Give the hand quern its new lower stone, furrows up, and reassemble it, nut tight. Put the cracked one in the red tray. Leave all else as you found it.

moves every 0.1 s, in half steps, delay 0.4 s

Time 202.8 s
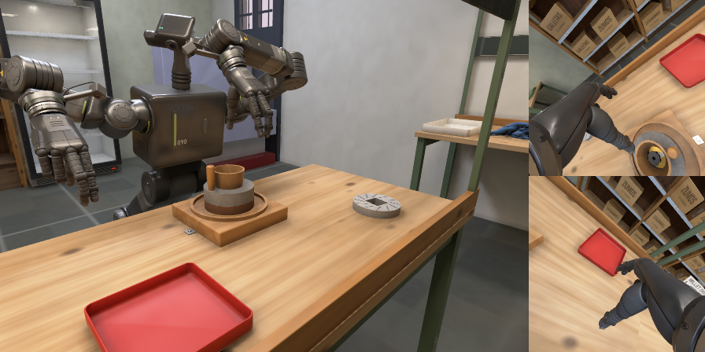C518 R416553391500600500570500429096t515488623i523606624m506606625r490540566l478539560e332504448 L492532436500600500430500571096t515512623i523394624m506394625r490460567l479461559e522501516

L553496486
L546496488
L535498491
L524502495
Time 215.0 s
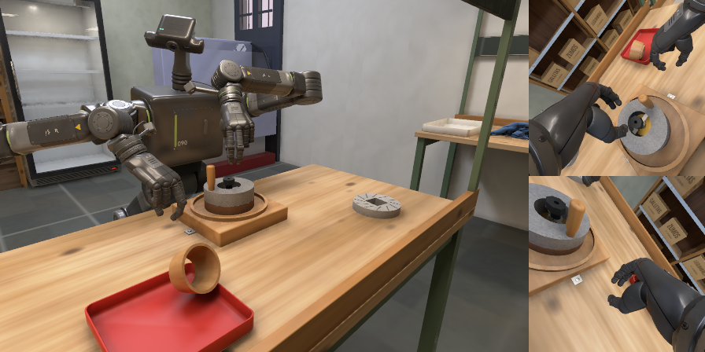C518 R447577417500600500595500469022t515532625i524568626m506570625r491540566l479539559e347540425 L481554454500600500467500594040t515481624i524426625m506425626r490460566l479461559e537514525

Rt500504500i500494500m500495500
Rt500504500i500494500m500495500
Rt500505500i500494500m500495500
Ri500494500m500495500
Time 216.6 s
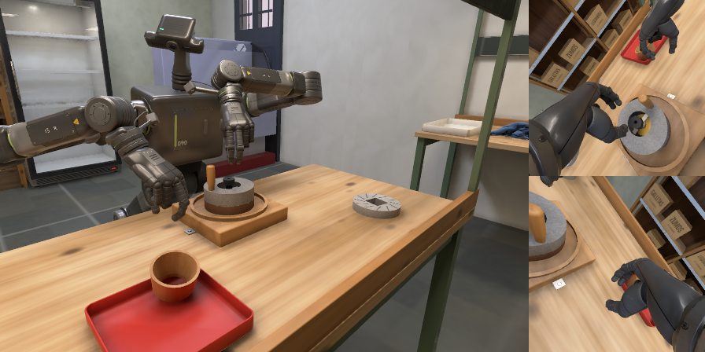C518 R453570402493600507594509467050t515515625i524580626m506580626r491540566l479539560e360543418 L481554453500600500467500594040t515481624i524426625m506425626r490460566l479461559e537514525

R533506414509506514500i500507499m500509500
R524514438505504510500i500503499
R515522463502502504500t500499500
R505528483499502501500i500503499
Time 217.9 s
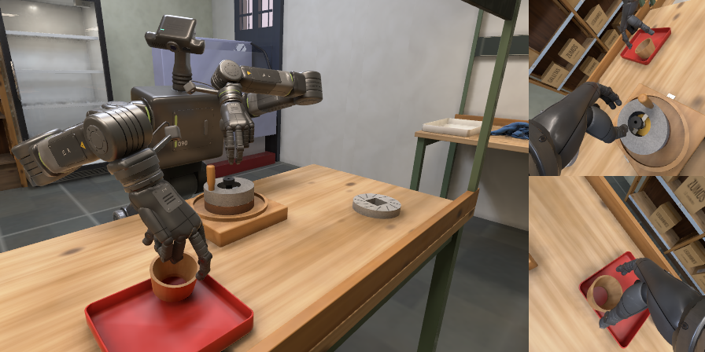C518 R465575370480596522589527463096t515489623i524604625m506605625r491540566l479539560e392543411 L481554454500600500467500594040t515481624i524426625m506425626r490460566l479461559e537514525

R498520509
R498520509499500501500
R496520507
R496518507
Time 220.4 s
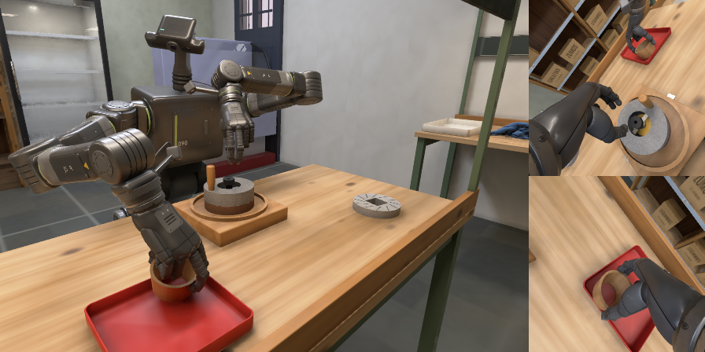C518 R464585372479595522589528463077t515501626i524592625m506593625r491540562l479539556e389548411 L481554454500600500467500594040t515481624i524426625m506425626r490460566l479461559e537514525

hold
Ri498482500r500501498l500501498
hold
hold
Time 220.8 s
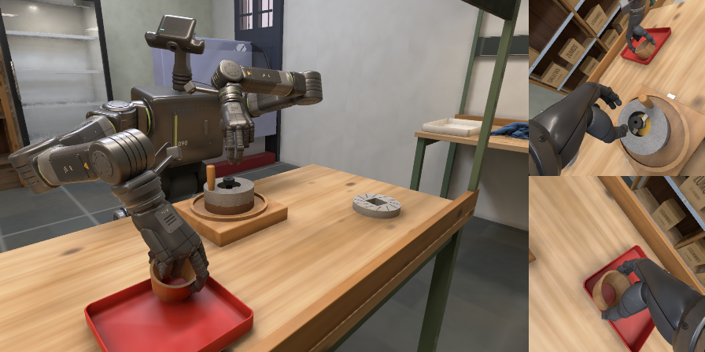C518 R464585372479595522589528463076t515501626i524592625m506592625r490540559l479540553e389548411 L481554453500600500467500594040t515481624i524426625m506425626r490460566l479461559e537514525

Rr500502499l500501499
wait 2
R500492503
R501488501
R501484501
R501484501
R501484501
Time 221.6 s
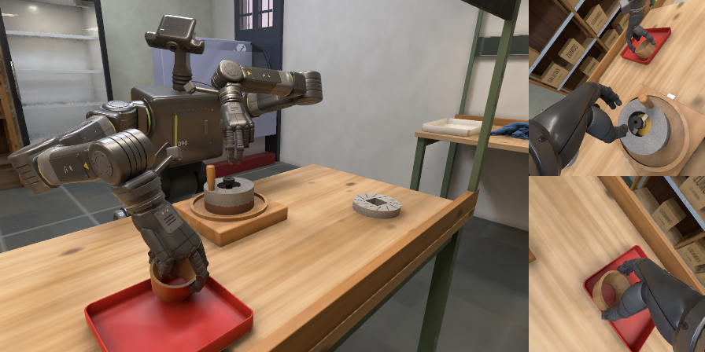C518 R464585372479595522589528463076t515501626i524592625m506592625r490542556l478542551e389547411 L481554453500600500467500594040t515481624i524426625m506425626r490460566l479461559e537514525

R501482501
R499478504493498493500
R497472506484496485500
R493468507481496480500
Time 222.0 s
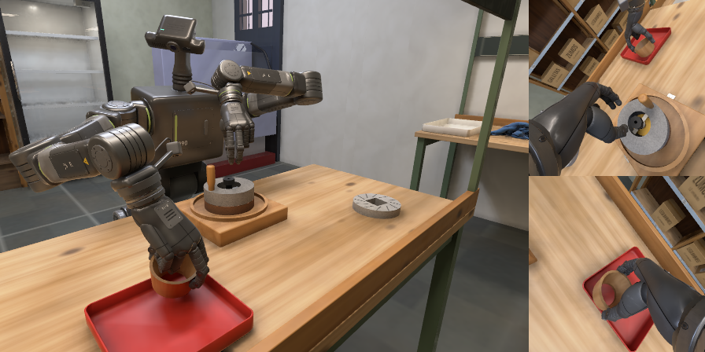C518 R464582372479595522589528463076t515501626i524592625m506592625r490542556l478542551e390546411 L481554454500600500467500594040t515481624i524426625m506425626r490460566l479461559e537514525

R493466507479496478500t502526501r500501500
R495468509479496478500e449496508
R498470509481496480500
R497480506490498488500
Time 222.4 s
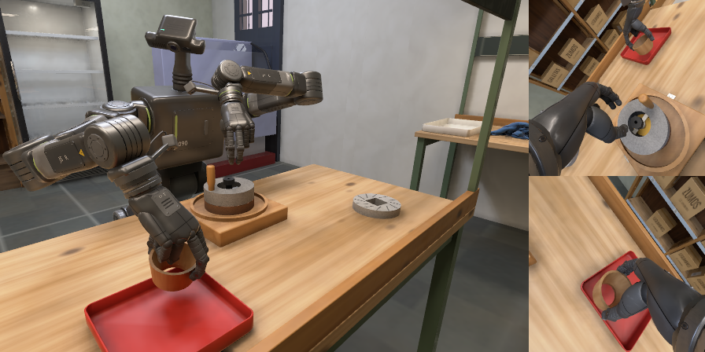C518 R464576372489599511592514463076t515501626i524592625m506592625r490542556l478542551e383546411 L481554454500600500467500594040t515481624i524426625m506425626r490460566l479461559e537514525

hold
hold
hold
hold
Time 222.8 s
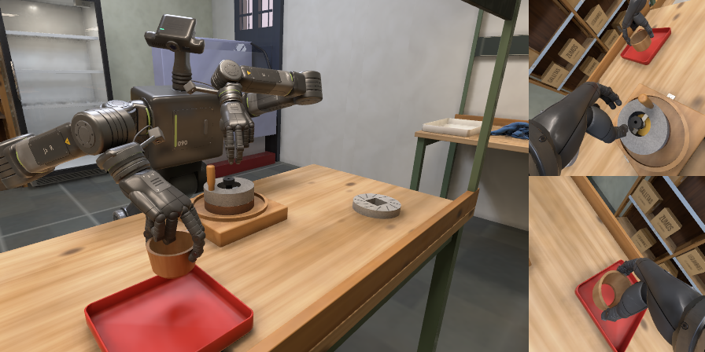C518 R464572373500600500593500465077t515500626i524591626m506592625r490543556l478542551e374546413 L481554454500600500467500594040t515481624i524426625m506425626r490460566l479461559e537514525

R498498511
R492500520
R489500530
R485502543
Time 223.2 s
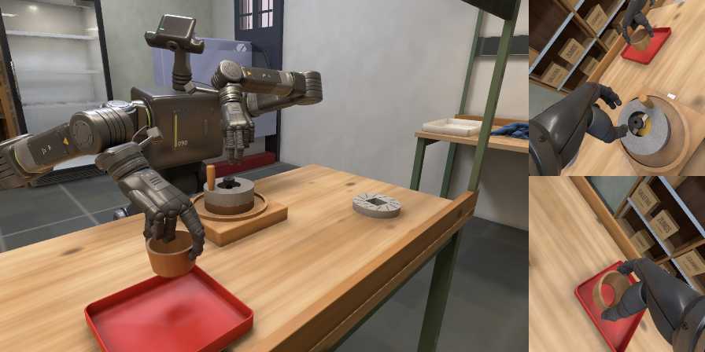C518 R464572373500600500593500464077t515500626i524591626m506592625r490543556l478542551e374546413 L481554453500600500467500594040t515481624i524426625m506425626r490460566l479461559e537514525

R479504562500498500500
R472508578500496500500
R467510589
R466512596500498500500
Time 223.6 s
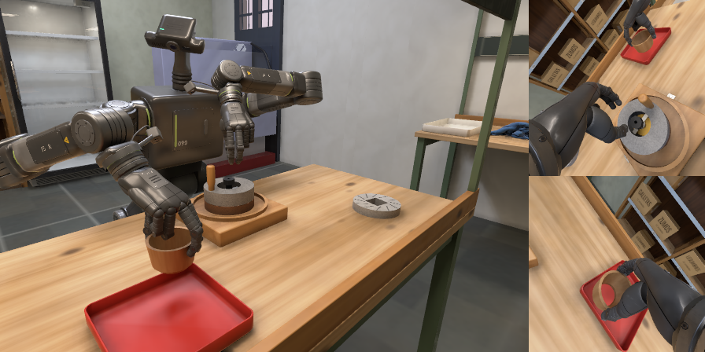C518 R462573378500600500593500464077t515500626i524591626m506592625r490543556l478542551e370546414 L481554454500600500467500594040t515481624i524426625m506425626r490460566l479461559e537514525

R464516598500498500500
R464522598500496500500
R470526586
R475530572501498501500
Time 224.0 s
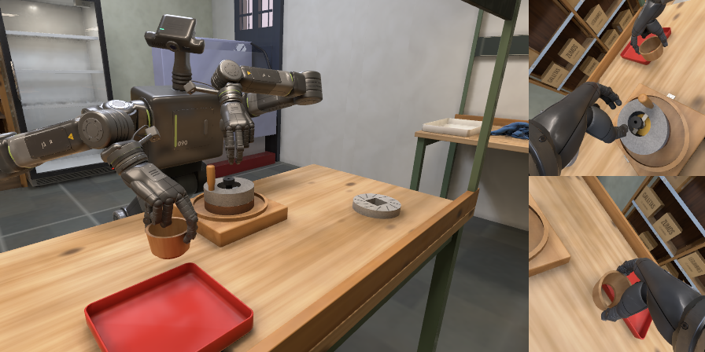C518 R455575395500600500594500466077t515500626i524591626m506592625r490543556l478542551e358545419 L481554454500600500467500594040t515481624i524426625m506425626r490460566l479461559e537514525

R484532547
R491532527
R498526511
R499518504
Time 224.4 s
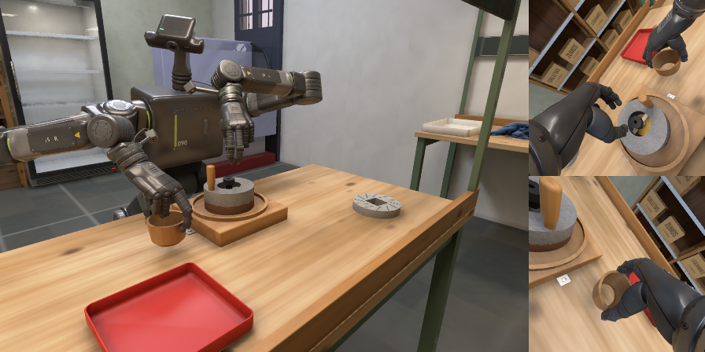C518 R449581413500600499595500468077t515500626i524591626m506592625r490543556l478542551e348543424 L481554454500600500467500594040t515481624i524426625m506425626r490460566l479461559e537514525

R499510501
hold
hold
hold
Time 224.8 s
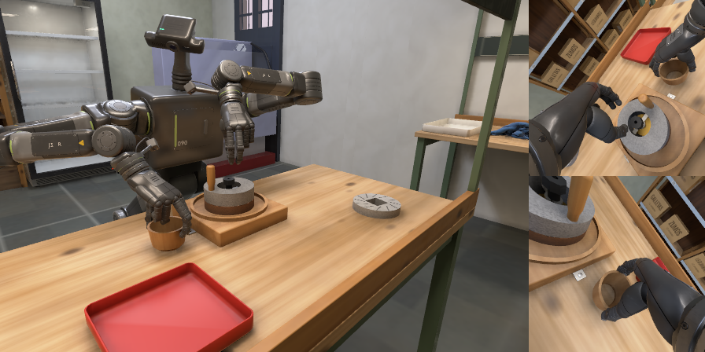C518 R448588416500600500595500468077t515500626i524591626m506592625r490543556l478542551e346543425 L481554453500600500467500594040t515481624i524426625m506425626r490460566l479461559e537514525

R501500501t501520501i499487500m500488499 L495508506500502500500
R501502501t500507501i500496500m500496500 L491522510500506500500
Rt500499500i500501500m500501500 L486538512500508500500
Rt500499500i500502500m500502500 L489548512500506500500
Rt500499500i500502500m500502500 L492550509
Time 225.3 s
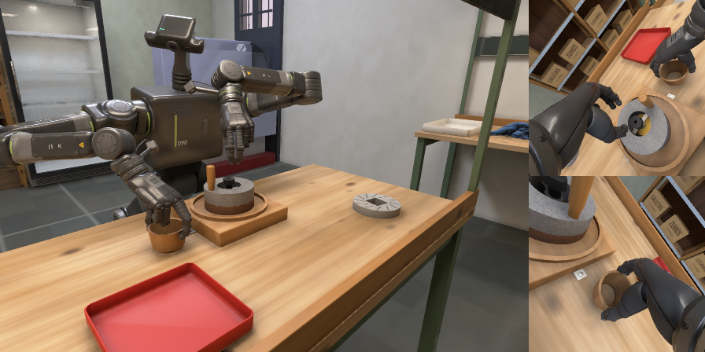C518 R448588416500600500595500468077t515500626i524591626m506592625r490543556l478542551e346543425 L481554454500600500467500594040t515481624i524426625m506425626r490460566l479461559e537514525

R499496501t500499500i500502500m500502500 L497546506499502501500t500498501i500502501m500503500
R499484501t500495499i500507500m500507500r500499501l500499501 L499536504t500496501i500504501m500505500
R500470503t500493498i499509500m500511500r500499502 L500524503t500495500i500505500m500505500
R500458503i499506500m500509500r500498506l500499504 L500512503t500494500i500507500m500505500
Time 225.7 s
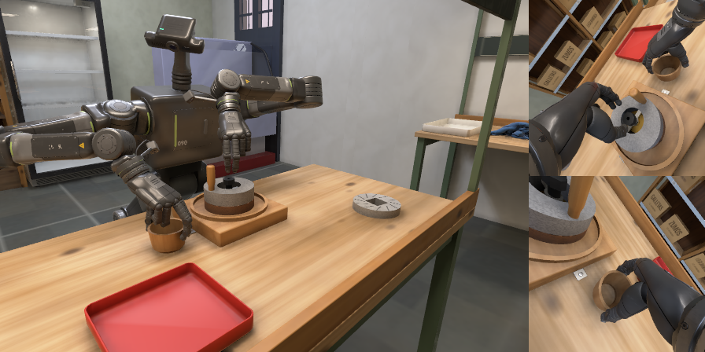C518 R448588416500600500595500468082t515497625i524593625m506594625r490543556l478542551e346543425 L479562455500600500471500596040t515481624i524426625m506425626r490460566l479461559e538520524

R499450501t500496499i500504499r500499504 Lt500495500i500507500m500505500
R491452495l501499506 Lt500495500i500506500m500505500
R484460485r500498503l501500503 Lt500495500i500501500m500500499
R476472478r500498503l500500503 Lt500494498i499505498m500503498
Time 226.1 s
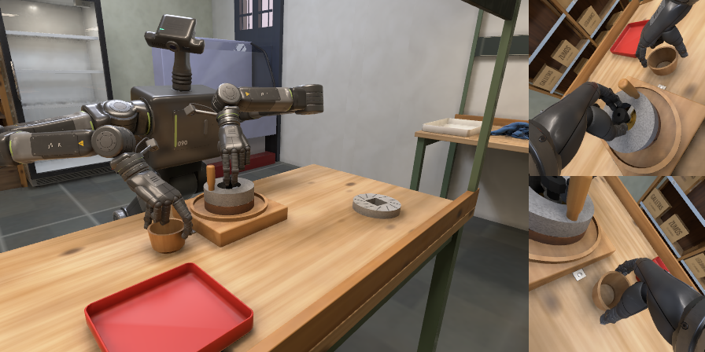C518 R448585416500600500595500468096t515491624i524603625m506603625r490542557l478541552e346542425 L479570456500600500472500596032t515477625i524430626m506430626r490460566l479461559e539523524

R474480478r500499503l500500502 L500498503500494500500t501484495i498510497m500508497r500499498l500500498
R482490487l500499502 L500498503500468500500t502475491i498516495m500514495r500500497e478482477
Rr500500502 L500496503500440500500t503474491i498516495m500514495r500500497l501500497
Rr500501501 L500496503500426500500m499514495r500500497e450474448
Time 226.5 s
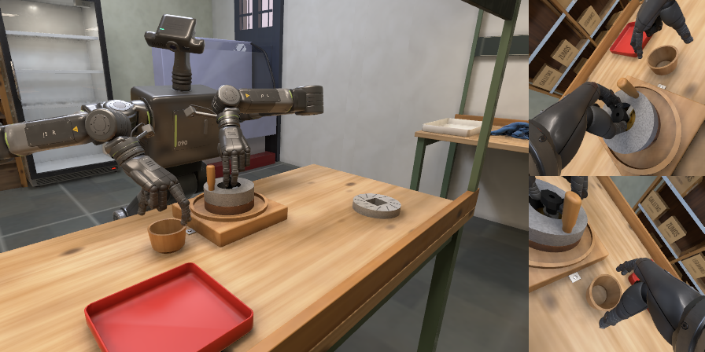C518 R445576414500600500595500468096t515488623i524605624m506605625r490540562l479540557e345540426 L479570456500600500472500596026t515473625i524433626m506432626r490460566l479461559e539523524

R500498503r500501501 L502496504500422500500t507475491r500500497l501499498e441456451
L503496506501422499500t511475491r500500497l500500498e433428460
L503496506501420499500t513475491r500500497l500500498e429434462
L503496506501420499500e433456463
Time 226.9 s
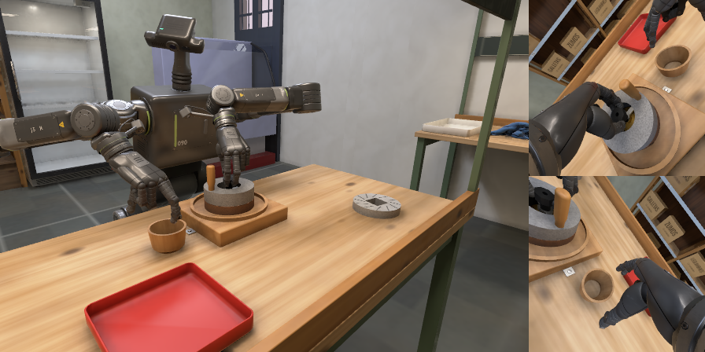C518 R442575411500600500595500468096t515488623i524605624m506605625r490539565l478539559e343539428 L478570455499600500441500580021t509471624i526436625m507433625r490460562l479461556e532520517

L502496504500426500500t508478493i496513496m500511496r500499497l500499498
L500496503500452500500t503482494i496512496m501507497l500499498
hold
Lr500499499l500499499
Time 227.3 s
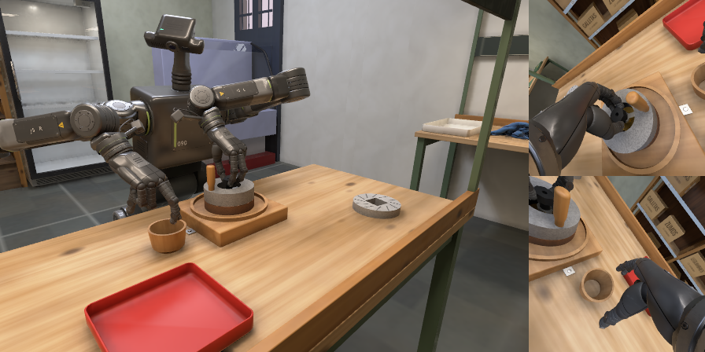C518 R442574411500600500595500468096t515488623i524605624m506605625r490540566l478539559e343539428 L478570456500600500410500543021t515471624i526435626m505434625r490460560l479461554e519509509

Ll500499499
hold
Lt500491498i498507499m500503499
L500494503t500501500i500501500m500501500l500501501
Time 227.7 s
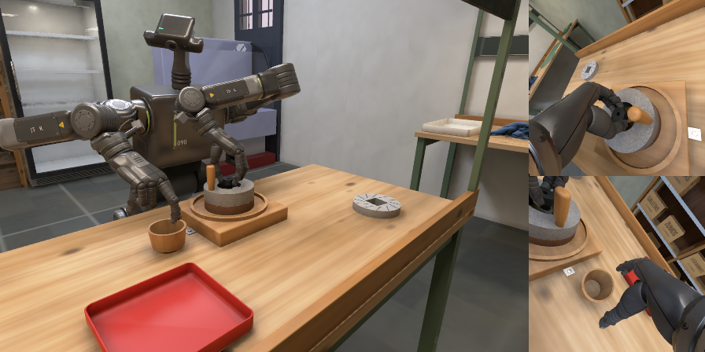C518 R442575411500600500595500468096t515488623i524605624m506605625r490540566l478539559e343539428 L479570456500600500401500516022t518472624i525434626m506435625r490459557l478459552e516509507

Li500499500m500499500r500501500
Lt500501500i500499500m500498500
L503496508t500501500i500498500m500498500e501494501
L511500524t500502500i500498500m500498500e510492512
L522500526500502500500t499509500i499491499m500492500r500501502l501500502
L533500511500506500500t498509500i499492499m501492500r500499505l501500503
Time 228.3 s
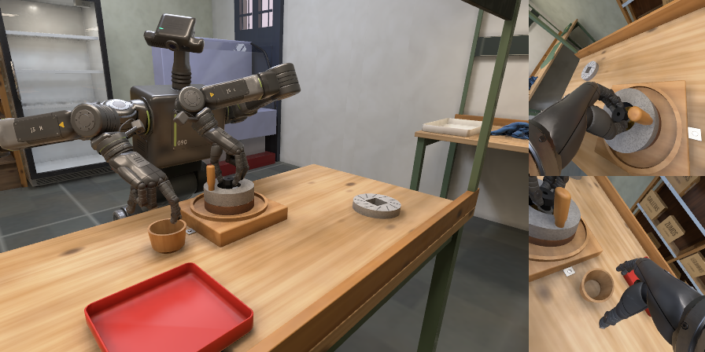C518 R442574411500600500595500468096t515488623i524605624m506605625r490540566l478539559e343538428 L479570456500600500401500517026t518474624i525432626m505434625r490459557l478460552e516508507

L527498492500510500500t498506500i499495500r500500505l500501503
L503500481500512500500t498501500i499499500r500501504l501502503
L490498475500514500500r500501503l501502503
L492498471500514500500t502495500
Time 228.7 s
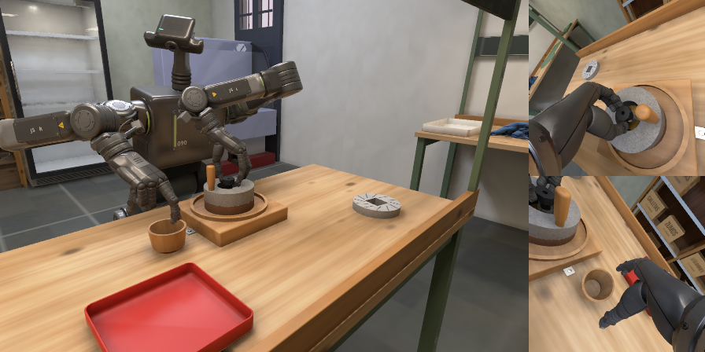C518 R442575411500600500595500468096t515488623i524605624m506605625r490540566l478539559e343539427 L482570459500600500402500518037t517480625i525427626m505428625r490460558l478460553e520507510

L500498470497512500500t505494500r500500502l500500502
L513498474497512500500t506492500
L523498481499512499500t506488499r500500502
L531498490499512499500t503486499r499499501l500499501
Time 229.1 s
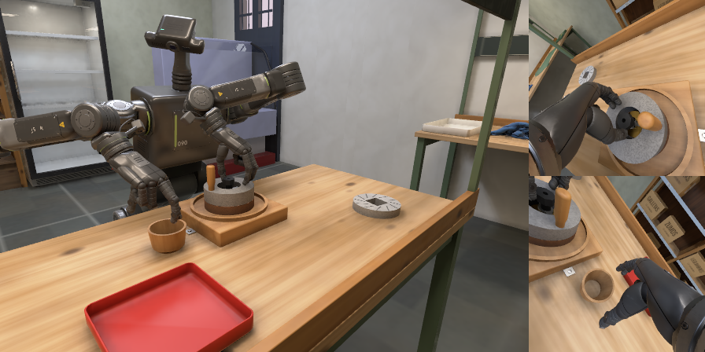C518 R442574411500600500595500468096t515488623i524605624m506605625r490540566l478539559e343539428 L483570455500600501404500527048t511487624i524424626m506424625r491461563l479462557e519508509

L531498502500512500500t499484498
L527498514500512500500t495487498
L518498525500512500500t492490499
L504498531500514500500t490497500
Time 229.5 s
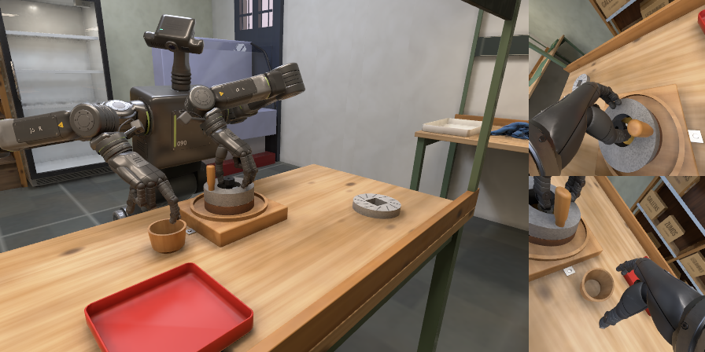C518 R442575411500600500595500468096t515488623i524605624m506605625r490540566l478539559e343539427 L484570450500600500407500536051t520490625i523424625m506424625r491461566l479462559e521509510

L491498530500514500500t491503501
L481500523500514500500t493507501
L474500514500512500500t495510501e491492498
L468500506t498512502
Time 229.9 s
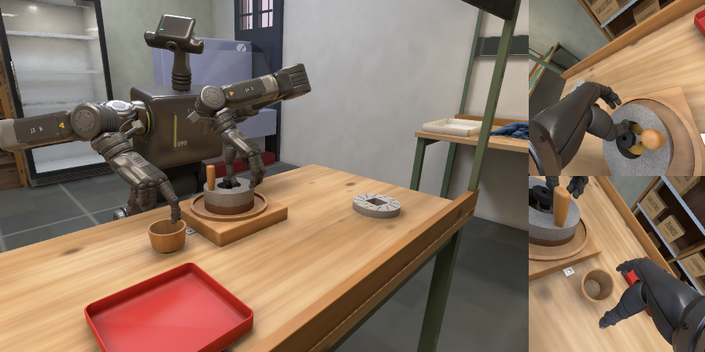C518 R442574411500600500595500468096t515488623i524605624m506605625r490540566l478539559e343539427 L489570452499600500410500543032t520471623i523424625m506424625r490460566l479461559e526508515

L467500497t501513502
L474498487t505512502
L482498478t509508501
L495498473t510503501
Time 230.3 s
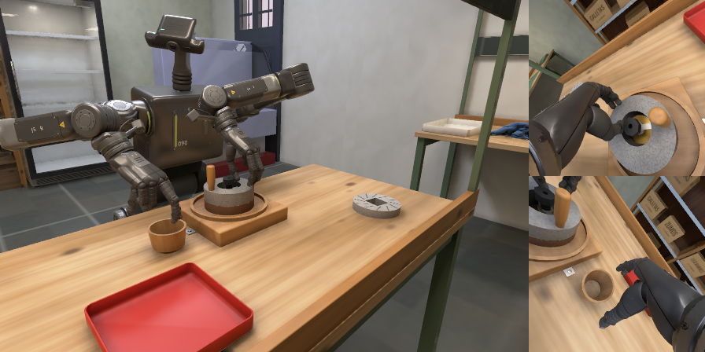C518 R442574411500600500595500468096t515488623i524605624m506605625r490540566l478539559e343539428 L486570455500600500414500550034t509473623i523424625m506424625r490460566l479461559e526507515

L506498476t510497500
L518498481t508493500
L525498490t505490500
L531498499t501488500
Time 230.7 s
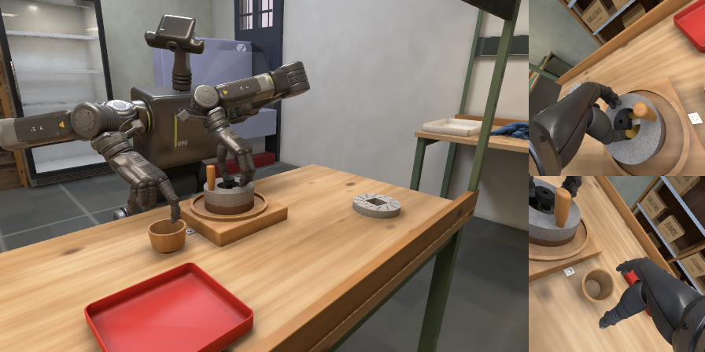C518 R442574411500600500595500468096t515488623i524605624m506605625r490540566l478539559e343539428 L482570452500600500414500551051t510490624i523424625m506424625r490460566l479461559e522508512

L529498510t497486499
L524498522t494488499
L515498530t492489499
L506498535t487494500
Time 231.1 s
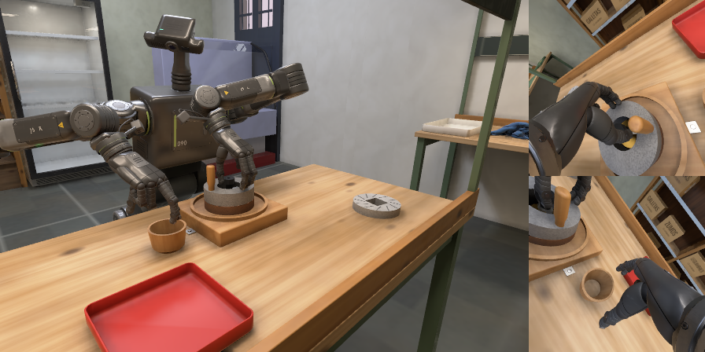C518 R442575411500600500595500468096t515488623i524605624m506605625r490540566l478539559e343539427 L485570448499600500414500551050t524489625i523424625m506424625r490460566l479461559e524509513

L490500534t487502501
L477500525t486508501
L468502514501502499500t489512501e482492487
L465500503t494514501
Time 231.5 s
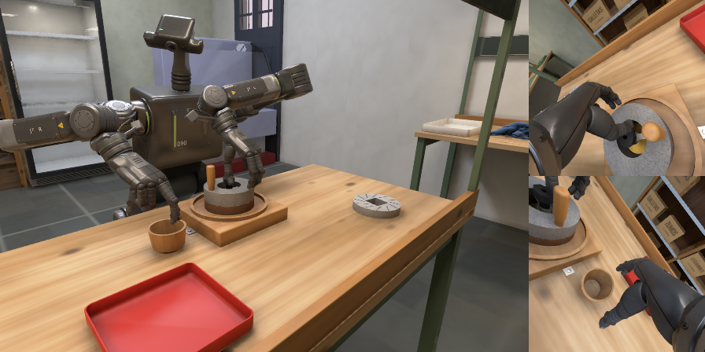C518 R442575411500600500595500468096t515488623i524605624m506605625r490540566l478539559e343539427 L489569451499600499413500550033t525472623i523424625m506424625r490460566l479461559e527508516

L471500493t499513501
L480500484t504510501
L489498476t507506502
L499498475t510502502
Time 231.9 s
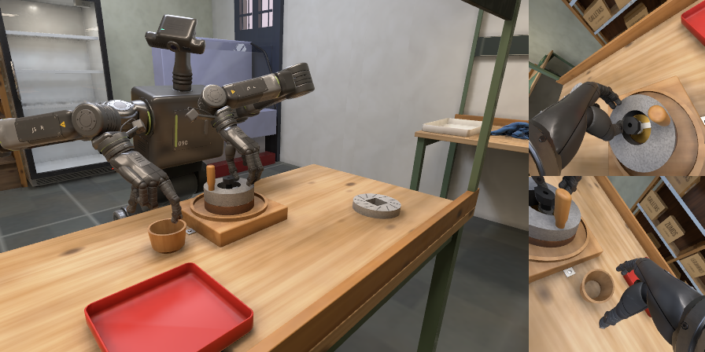C518 R442574411500600500595500468096t515488623i524605624m506605625r490540566l478539559e343538428 L485569455500600500414500550036t508475623i523424625m506424625r490460566l479461559e525507515

L509498476497502500500t511496501
L520498481497506500500t511491501
L528498490500510500500t508487500
L530498500500512500500t503483500
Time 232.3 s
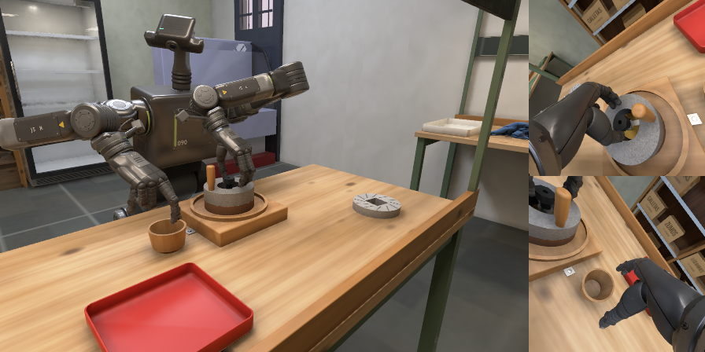C518 R442574411500600500595500468096t515488623i524605624m506605625r490540566l478539559e343539428 L482569452500600501414500551053t506492624i523424625m506424625r490460566l479461559e522508512

L526500513499512499500t497482499
L519500523499514499500t494485499
R502496504 L511500529501514499500t490488499
L497500533501516499500t487497500
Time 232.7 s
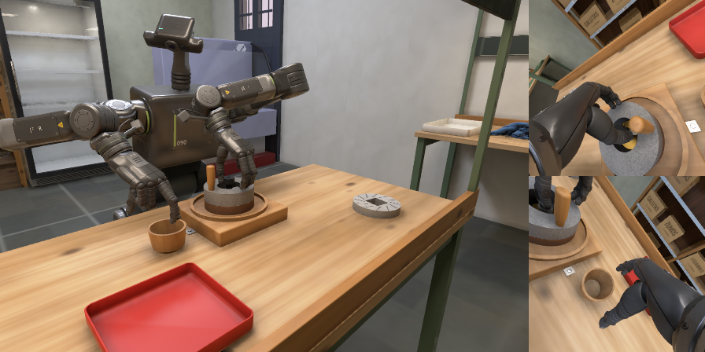C518 R442575411500600500595500468096t515488623i524605624m506605625r490540566l478539559e343539428 L486569448500600500417500556050t525489625i523424625m506424625r490460566l479461559e525509514

L483500528500516500500t487505500
L470500518500514500500t488510501e497494497
L463500507500514500500t492514502e487496491
L463500496500514500500t497515502e484496485
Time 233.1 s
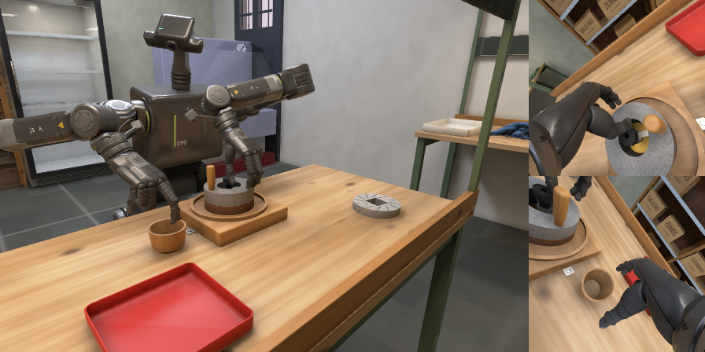C518 R442574411500600500595500468096t515488623i524605624m506605625r490540566l478539559e343539427 L489569451500600500422500562030t524469623i523424625m506424625r490460566l479461559e529508518

L468500484500514500500t503514502
L476498476500514500500t508510501
L480500484500512500500t510503501
L478500507499512501500t508498501
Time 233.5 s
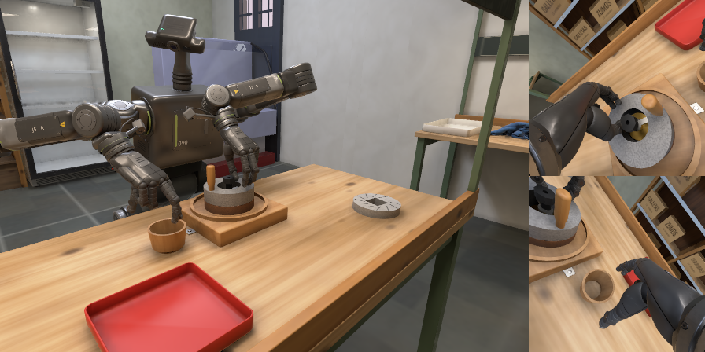C518 R442574411500600500595500468096t515488623i524605624m506605625r490540566l478539559e343539428 L484569454500600500428500569036t505475623i523424625m506424625r490460566l479461559e528508518

L478498521499510501500t505495501
Lt501495500
Lt500495500
hold
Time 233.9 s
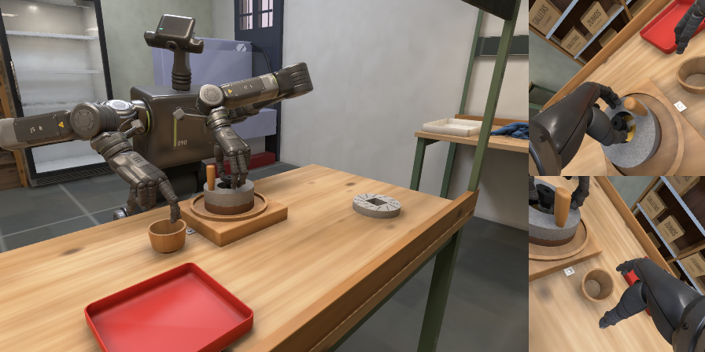C518 R442575411500600500595500468096t515488623i524605624m506605625r490540566l478539559e343539428 L479570450500600500435500576050t513489624i523424625m506424625r490460566l479461559e526508515

hold
L508498515t500498500i500503500m500503500
L514496526t500495500i500505500m500505500
L512496522i500505500m500505500
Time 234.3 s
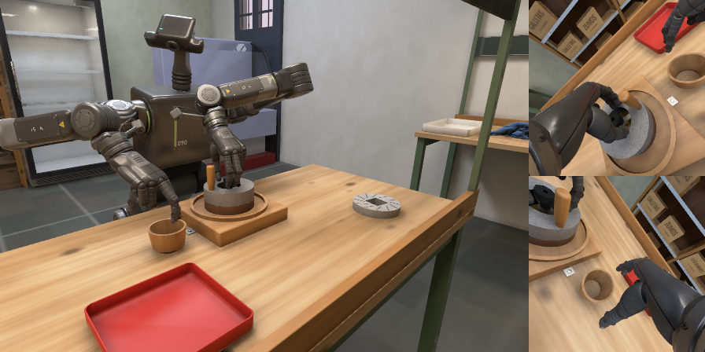C518 R442574411500600500595500468096t515488623i524605624m506605625r490540566l478539559e343539428 L476569452500600500437500578044t515483625i523424625m506424625r490460566l479461559e527508516

Lt500495500i500505500m500505500
Lt500495500i500505500m500505500
Lt500495500i500505500m500505500
Lt499495500i500505500m500505500
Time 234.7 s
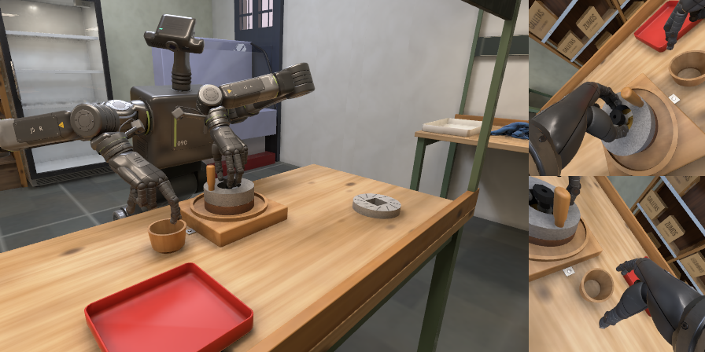C518 R442574411500600500595500468096t515488623i524605624m506605625r490540566l478539559e343539428 L478569456500600500438500578035t515479625i523428625m506428625r490460566l479461559e529508518

Lt499495500i500506500m500500499
Lt500494498i500503499m500503498
L500498503500496500500t502484495i499507498m500508497r500500498l500500498
L500498503500478500500t502480494i498509497m500511497r500500497l501500497
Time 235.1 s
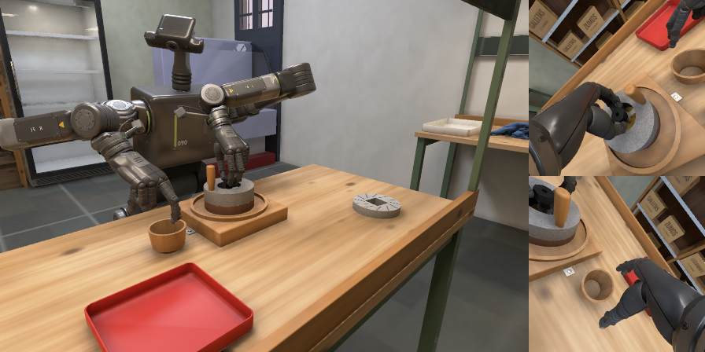C518 R442574411500600500595500468096t515488623i524605624m506605625r490540566l478539559e343539428 L478569455500600500437500578026t516474625i524433626m506433626r490460566l479461559e529508518

L500496503500456500500e468490473
L500496503500444500500i499510497m499511496r500500497l501499497
L500496503500442500500r500500497
L500496503500442500500l500500498
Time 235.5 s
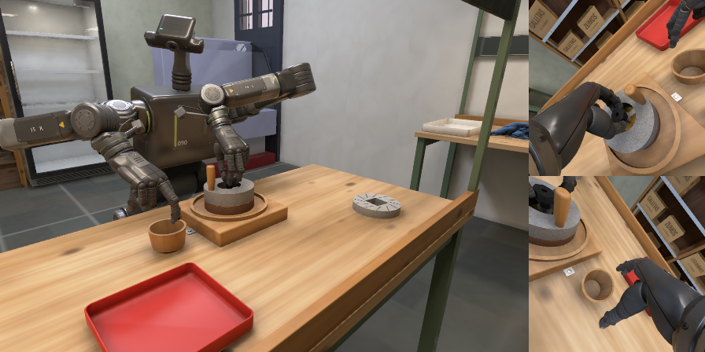C518 R442574411500600500595500468096t515488623i524605624m506605625r490540566l478539559e343539428 L479569456500600500436500576023t515472624i524434626m506433625r490460565l479461558e528508517

L500494503500442500500r500499497l500500498e456498468
L500496503500442500500
L500496503500446500500t502481494r500499497l500499498
L500496503501466499500
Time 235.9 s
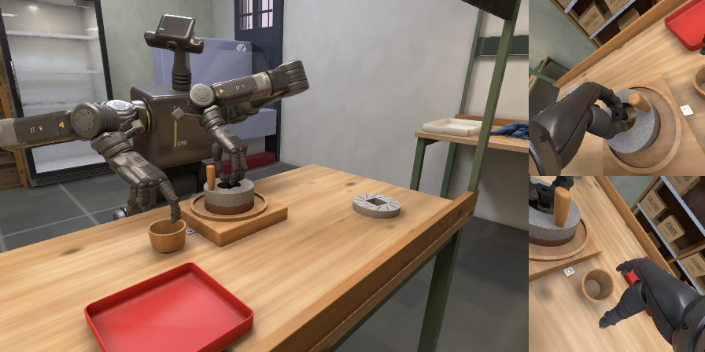C518 R442574411500600500595500468096t515488623i524605624m506605625r490540566l478539559e343539428 L479569456500600500411500546023t515472624i524435625m506434625r490460561l479460555e520507510

hold
L502498504500498500500r500499498l500499499
hold
hold
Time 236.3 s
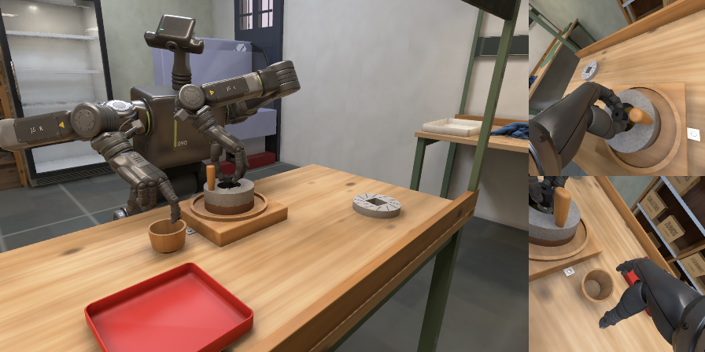C518 R442574411500600500595500468096t515488623i524605624m506605625r490540566l478539559e343539427 L479568455500600500400500508023t516472624i524435625m506434625r490459558l478459553e514507506

L500490503t501483495i498508498m500509497r500499499
L500478503t501485496m500508497
L501464501t501486496i499507498
L506456497t501487497i499507498m500507498e493466513
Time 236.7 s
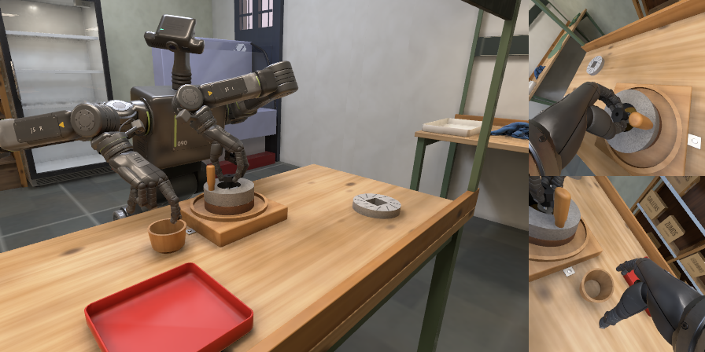C518 R442574411500600500595500468096t515488623i524605624m506605625r490540566l478539559e343539427 L479568456500600500400500506022t516472624i524435625m506434625r490458556l478458551e514507506

L518458489500502500500t500488497e495466514
L530466479i499506498e500480511
L547484464500504500500e504498504
L560500452t501488497
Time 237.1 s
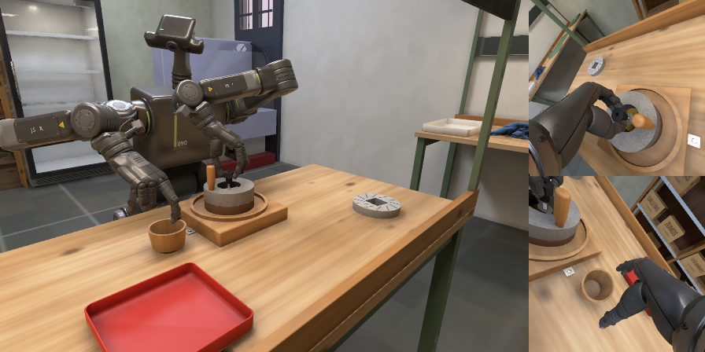C518 R442574411500600500595500468096t515488623i524605624m506605625r490540566l478539559e343539427 L479563455500600500400500506023t516472624i524435625m506434625r490457556l478458551e513504507

L570518445499504499500
L575532442499506499500
Re499498501 L577546440497506500500t501486496i499507498e519562485
L575556442497506500500t501484496m500508497e520578481
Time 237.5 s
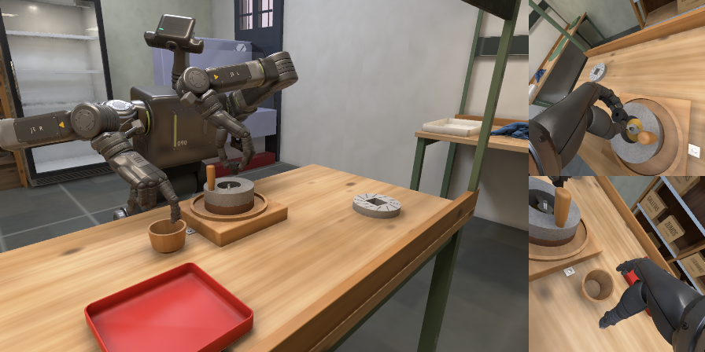C518 R442575411500600500595500468096t515488623i524605624m506605625r490540566l478539559e343539427 L486558449500600500400500508023t515473624i524435625m506434626r490457556l478458551e514502509

L570566445t501484495i499508498e515586481
L564570448499504499500e505586480
L552572458499504499500e499580483
L540572469
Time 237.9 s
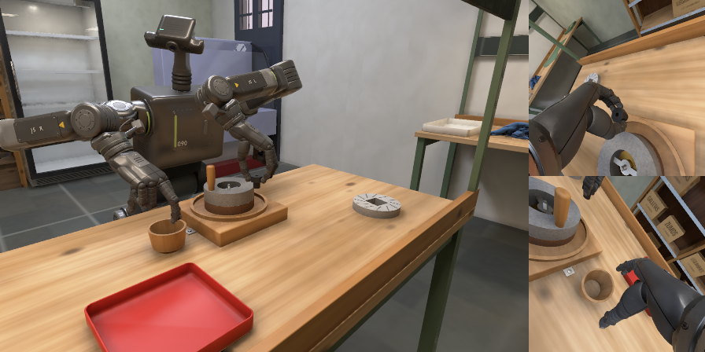C518 R442574411500600500595500468096t515488623i524605624m506605625r490540566l478539559e343539427 L502566437500600500401500511023t516473624i524435625m506434626r490457556l478458551e518513507

L523560481497502500500e495554490
L511548491e497548494
L504534498e498536496
L501522501
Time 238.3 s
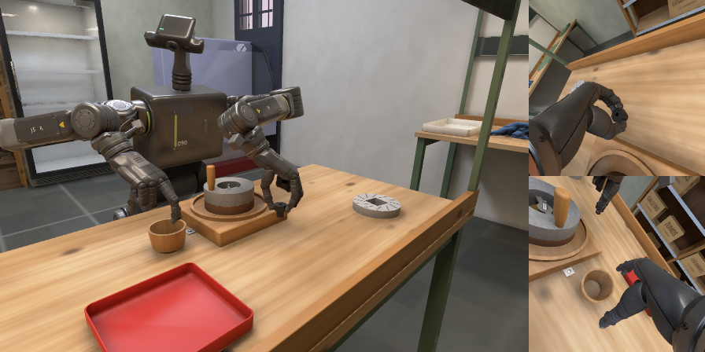C518 R442574411500600500595500468096t515488623i524605624m506605625r490540566l478539559e343539428 L515581426500600501401500514023t516472624i524435625m506434626r490457556l478458551e519529503

L500512503
hold
hold
hold
